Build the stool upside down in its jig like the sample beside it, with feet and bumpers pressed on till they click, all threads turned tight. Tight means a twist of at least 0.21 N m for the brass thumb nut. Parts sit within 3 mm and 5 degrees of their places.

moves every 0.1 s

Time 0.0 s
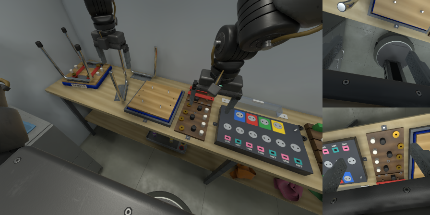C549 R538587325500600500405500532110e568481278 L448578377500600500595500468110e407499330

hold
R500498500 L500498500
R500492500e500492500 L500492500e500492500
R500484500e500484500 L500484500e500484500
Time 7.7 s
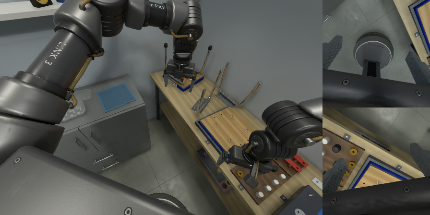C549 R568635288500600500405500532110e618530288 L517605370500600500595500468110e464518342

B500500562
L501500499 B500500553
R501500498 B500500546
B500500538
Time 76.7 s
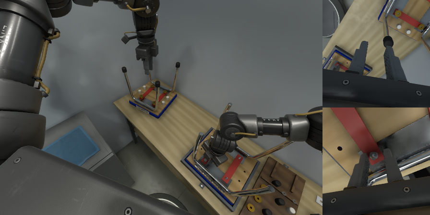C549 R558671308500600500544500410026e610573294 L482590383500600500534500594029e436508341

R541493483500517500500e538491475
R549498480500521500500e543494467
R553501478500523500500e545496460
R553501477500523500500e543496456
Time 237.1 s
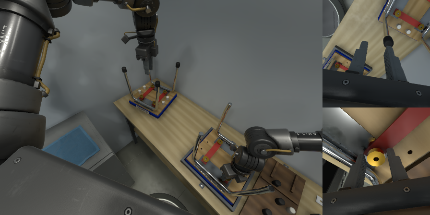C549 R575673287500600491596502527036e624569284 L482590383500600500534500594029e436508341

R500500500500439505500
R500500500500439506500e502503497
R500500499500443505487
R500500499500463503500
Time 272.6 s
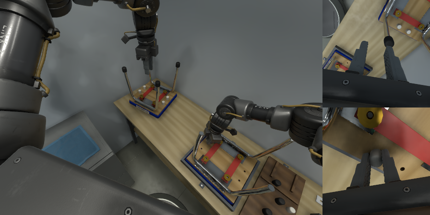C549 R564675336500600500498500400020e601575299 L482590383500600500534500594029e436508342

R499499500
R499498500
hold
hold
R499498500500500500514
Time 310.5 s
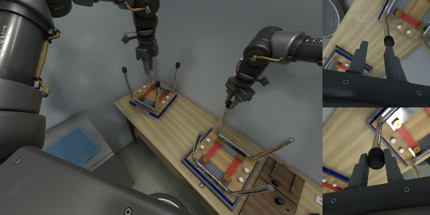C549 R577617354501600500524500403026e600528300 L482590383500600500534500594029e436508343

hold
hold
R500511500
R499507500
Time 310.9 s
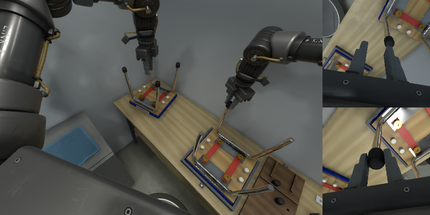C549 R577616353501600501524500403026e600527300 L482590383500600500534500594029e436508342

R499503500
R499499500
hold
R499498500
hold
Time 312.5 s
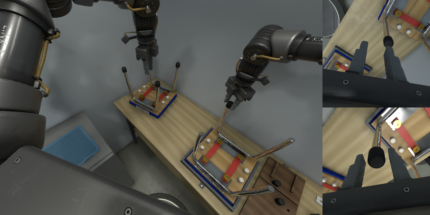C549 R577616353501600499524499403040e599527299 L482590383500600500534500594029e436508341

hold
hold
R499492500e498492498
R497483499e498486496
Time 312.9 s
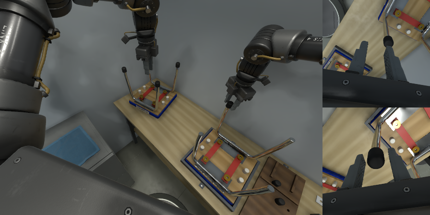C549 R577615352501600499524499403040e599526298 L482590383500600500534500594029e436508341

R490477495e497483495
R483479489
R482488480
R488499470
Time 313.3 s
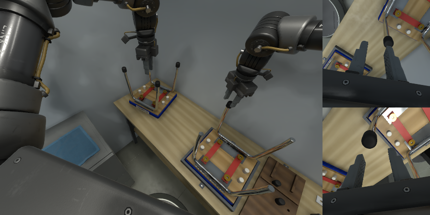C549 R572607348501600500524500403040e599520296 L482590383500600500534500594029e436508341

R503511461500499501500
R517519456500498501500
R525524452500498501500
R526524451500498501500e540510473
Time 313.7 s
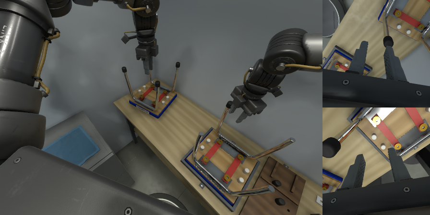C549 R576614331500600500526500403040e614522288 L482590383500600500534500594029e436508341

R526523451499498500500
R525523451499498500500
R524523452
R525523452500498500500
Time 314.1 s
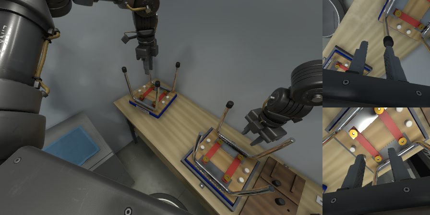C549 R587623310500600500528500404040e630528276 L482590383500600500534500594029e436508341

R526524452500498500500
R526524452500498500500e527516465
R525523452499498500500
R525523452499498500500
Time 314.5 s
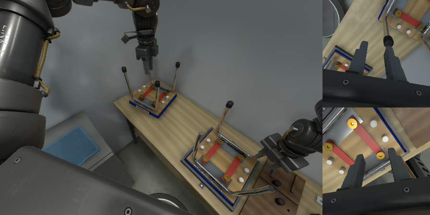C549 R597633290500600500531500405040e642535261 L482590383500600500534500594029e436508341

R526524455500498500500
R527526458e524531448
R531532465500499500500
R534536475500499500500e514532455
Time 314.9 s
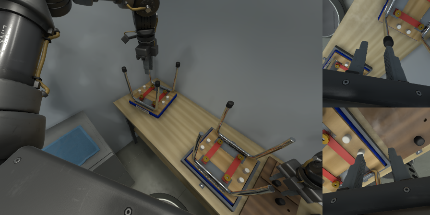C549 R607643275499600500533501406040e652547240 L482590383500600500534500594029e436508341

R536540483e508530461 Le499499500
R537543487500499500500
R536543490500499499500
R533540491500499499500
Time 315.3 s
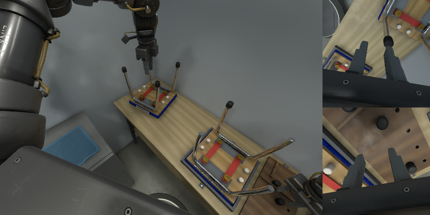C549 R624662267499600500535500406040e654558227 L482590383500600500534500594029e436508342

R525534494
R515525496e499515494
R506513499
R502504499
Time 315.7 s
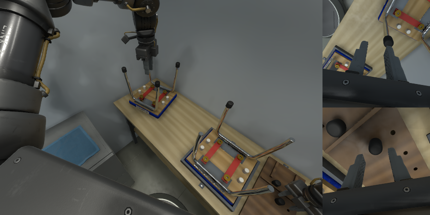C549 R632674265500600500535500406040e654564224 L482590383500600500534500594029e435508341

hold
hold
hold
hold
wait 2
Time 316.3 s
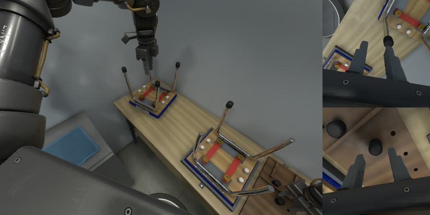C549 R632674265500600500535500406040e654564224 L482590383500600500534500594029e436508342

R498500501
hold
hold
hold
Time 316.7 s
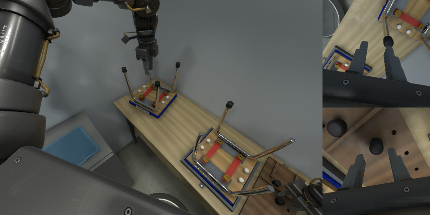C549 R631674265500600500535500406040e654564224 L482590383500600500534500594029e436508341

R501506500500499500500
R502512500
R502518500
R501521500
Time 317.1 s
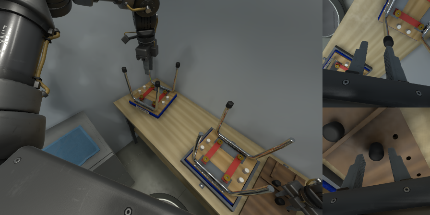C549 R632679265500600500536500407040e653566226 L482590383500600500534500594029e436508342

R500519500
R500514500
R500507500
hold
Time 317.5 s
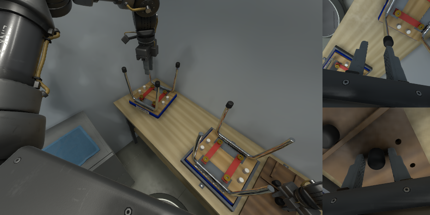C549 R632685265500600500536500407040e653570228 L482590383500600500534500594029e436508342

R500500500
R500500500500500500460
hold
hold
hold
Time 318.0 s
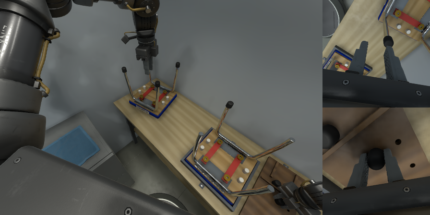C549 R632685265500600500536500407026e653570228 L482590383500600500534500594029e436508341

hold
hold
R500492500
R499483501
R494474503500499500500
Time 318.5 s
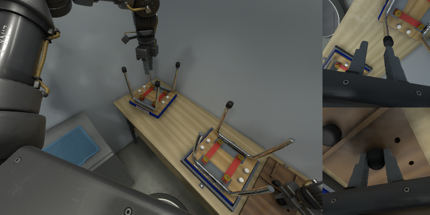C549 R632681266500600500536500407026e653568227 L482590383500600500534500594029e436508341

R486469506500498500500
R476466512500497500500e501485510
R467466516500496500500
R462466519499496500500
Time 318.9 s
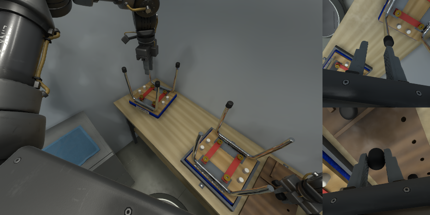C549 R623668270500600501540501408027e653562230 L482590383500600500534500594029e436508342

R460467520499495500500
R460467521500495500500
R460467520500495500500e489482544
R460467519499496501500
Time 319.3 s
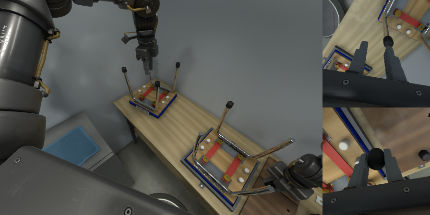C549 R606654278500600501546501411026e650557246 L482590383500600500534500594029e436508342

R460467520499496500500
R459467520500495500500
R458466521500495500500e473467548
R459467520500495501500e470462543
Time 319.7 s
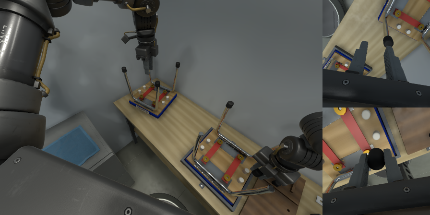C549 R590640286500600500552500414026e641546266 L482590383500600500534500594029e436508341

R459466520500495501500e467463539
R460467519499495500500
R460467519500496500500
R460467520500496500500
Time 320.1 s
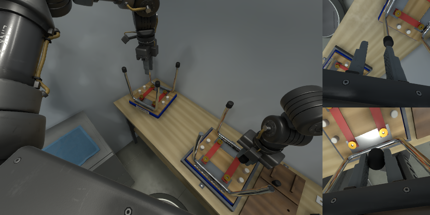C549 R573626295500600500557500418026e626532281 L482590383500600500534500594029e436508341

R460466520500495501500
R459466520500495501500
R459466520500495500500
R460467520500495500500e461472514
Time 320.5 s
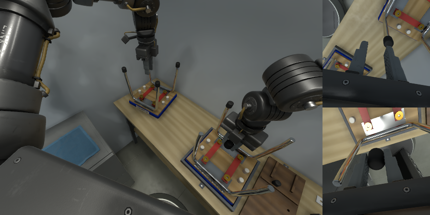C549 R556611303500600500563500422026e611521290 L482590383500600500534500594029e436508341

R460467520500495500500e460465508
R462470518500496501500e461465504
R465474516500496501500e465474503
R474484513
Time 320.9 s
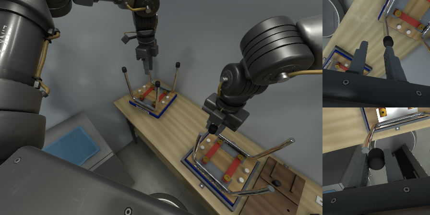C549 R542600310500600500567500426026e595508292 L482590383500600500534500594029e436508341

R484493509500498500500
R494498504
R499500501
hold
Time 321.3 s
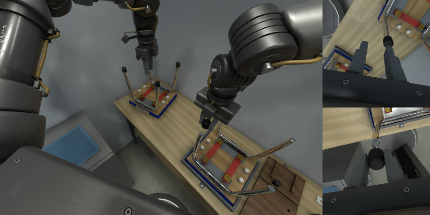C549 R535597313500600500569500428026e590506293 L482590383500600500534500594029e436508341

hold
hold
hold
hold
R500500500
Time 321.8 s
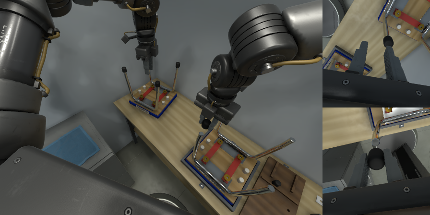C549 R536597313500600500569500428026e591507293 L482590383500600500534500594029e436508341

R500503500
R500509500
R500516501
R500521501
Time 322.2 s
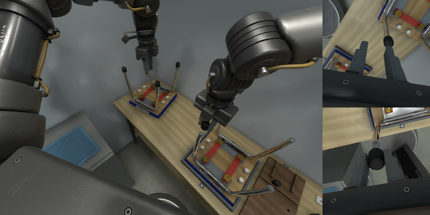C549 R536601313500600500569500428026e590509295 L482590383500600500534500594029e436508342

R501523501
R501522501
R500519500
R500517500
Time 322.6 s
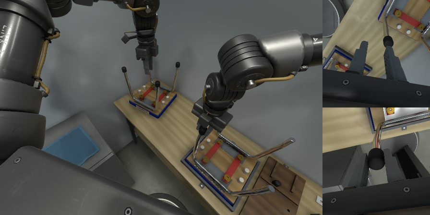C549 R536610313500600499569500428026e590516298 L482590383500600500534500594029e436508341

R500515500
R500515499
R500514500501500500500
R500513500e499506503
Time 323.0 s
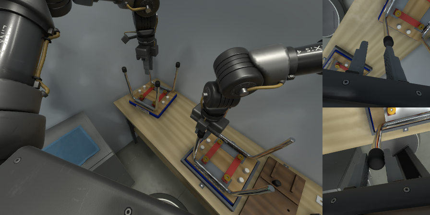C549 R536616313500600500569500428026e590521300 L482590383500600500534500594029e436508341

R500512500
R500514500
R501515501
hold
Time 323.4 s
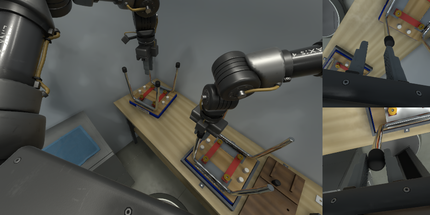C549 R536617314500600501569501428027e589521302 L482590383500600500534500594029e436508342

R501512501
hold
hold
R501508500
R500505500
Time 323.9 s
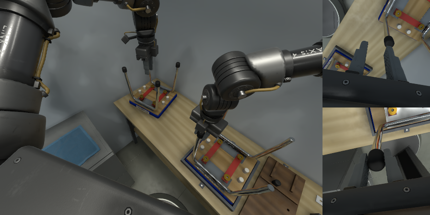C549 R536617314500600501569501428026e589521301 L482590383500600500534500594029e436508342

R500502500
R500499500
R500498500
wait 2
R500498500499500500514
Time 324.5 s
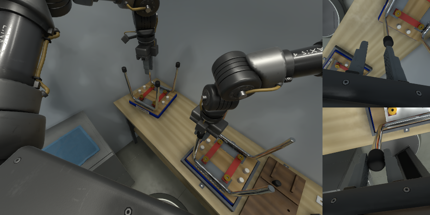C549 R535617313500600501569500428026e589521301 L482590383500600500534500594029e436508341

hold
hold
hold
hold
hold
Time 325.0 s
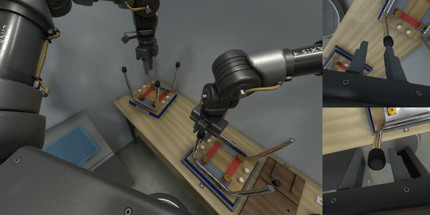C549 R535617313500600500569500428040e589520301 L482590383500600500534500594029e436508341

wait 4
R500501499
hold
hold
hold
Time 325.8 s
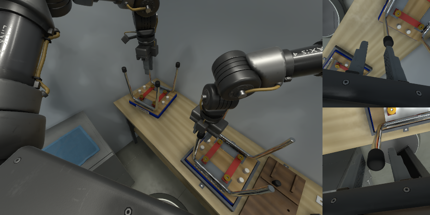C549 R535617313500600500569500428040e589521301 L482590383500600500534500594029e436508341

R501491500
R503482500
R512475502
R523474503
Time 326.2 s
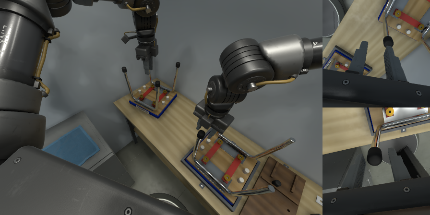C549 R539609314500600500569500428040e592516298 L482590383500600500534500594029e436508341

R537477505
R548483505e538488475
R552494499e541495474
R551504491e542503474
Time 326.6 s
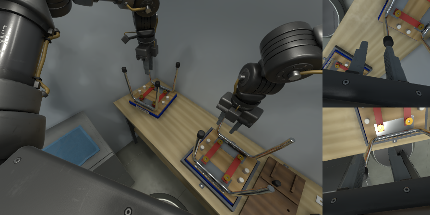C549 R556604315500600500569500428040e606512288 L482590383500600500534500594029e436508341

R547516481500500500500e541512476
R544523475e541515475
R543526471
R544528470
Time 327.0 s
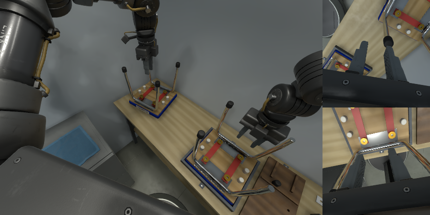C549 R577613304499600500569500428040e624518277 L482590383500600500534500594029e436508341

R544527471
R542528470
R536529467
R529532464
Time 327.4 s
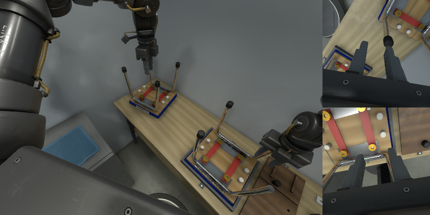C549 R594626291499600500569500428040e639529263 L482590383500600500534500594029e436508341

R519534461e521526473
R511536458e517527477
R507537456e515531478
R506538455
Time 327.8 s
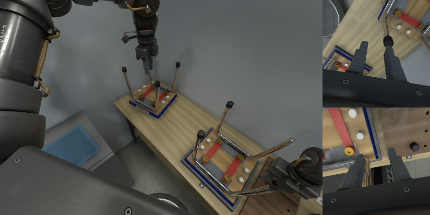C549 R599641273500600500569500428040e647541253 L482590383500600500534500594029e436508341

R506538455e515542468
R507539454e513544461
R507538455e511541455
R506538455e508537451
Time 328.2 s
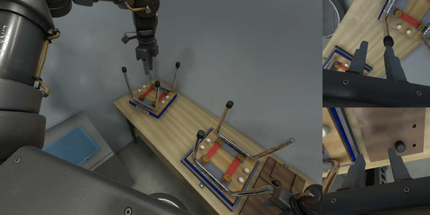C549 R601658255500600500569500428040e652559237 L482590383500600500534500594029e435508342

R505537457e506528451
R505537461e502524453
R504530472e500517464
R503523482
